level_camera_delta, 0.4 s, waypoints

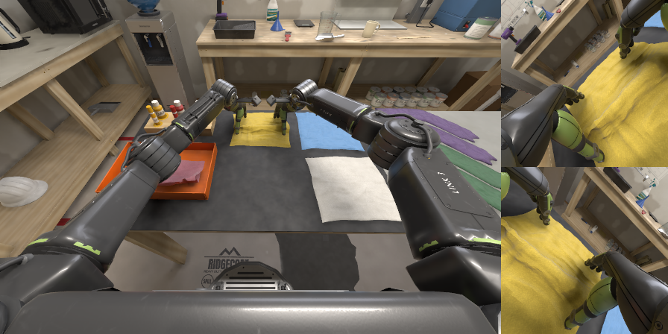R 130 468 604, -3 100 1, -19 -1 98, 96, tips 15 -12 123, 21 105 124, 4 106 125, -12 107 121, -27 101 104. L -43 467 609, 1 100 2, -22 2 -97, 96, tips 15 12 123, 21 -105 125, 3 -106 126, -12 -107 122, -28 -102 104. Base. Head 0 52. Camera 494, 0 79 61, 100 0 0

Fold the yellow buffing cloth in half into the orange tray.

R500503501t500500500i500500500m500500500r500500500l499503498 L500503499t500500500i500499500m500500500r500501500l499497498 B500500500 E500500
